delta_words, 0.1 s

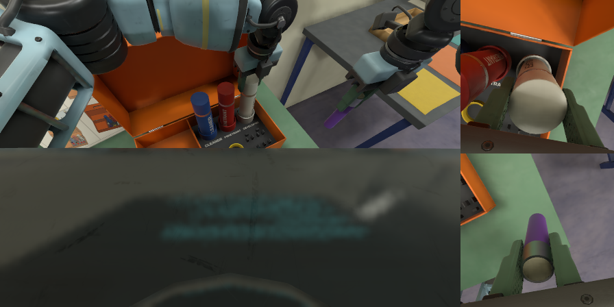R 294 296 266, 0 100 2, 96 -1 27, 28. L 60 351 395, -9 98 16, 89 0 46, 51. Base. Head 0 66. Camera 523, 0 91 41, 100 0 0

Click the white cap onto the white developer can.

R away 1 tipaway 0 close 6 L down 11 away 1 tipaway 0 close 8 B500500500 E501499
